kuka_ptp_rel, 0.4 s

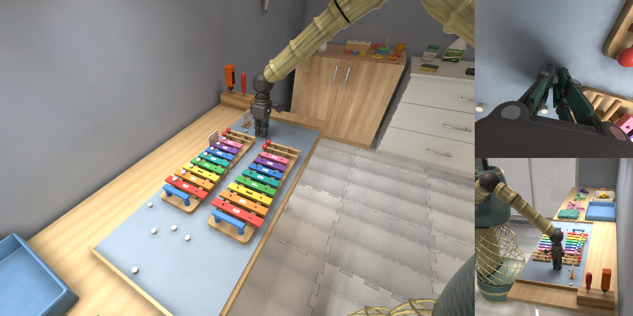R joints 121 32 16 86 -46 -45 9, 820 -413 31, 0 0 -100, -13 99 0, 9. Torso joints 593. Base. Camera 371 293 581, 50 -58 -64, -78 -62 -5

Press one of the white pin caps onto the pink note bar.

PTP_REL {A1 0.68, A2 0.00, A3 -0.14, A4 0.39, A5 0.09, A6 -0.26, A7 0.07}
GRIP(0.2)
